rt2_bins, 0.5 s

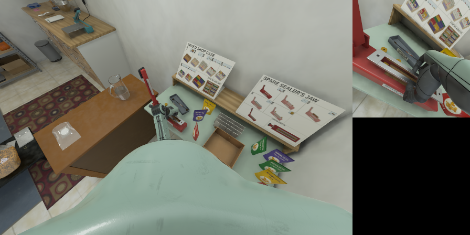R 610 -24 823, 1 1 -100, 66 -75 0, 24, tips 21 26 129, 23 84 130, 8 54 76, -13 51 67. Camera 97 -8 1644, 51 -6 -86, -12 -99 0

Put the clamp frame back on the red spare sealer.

0 128 128 124 128 128 128 234 128 128 128 128 128 128 128 128 128 128 128 128
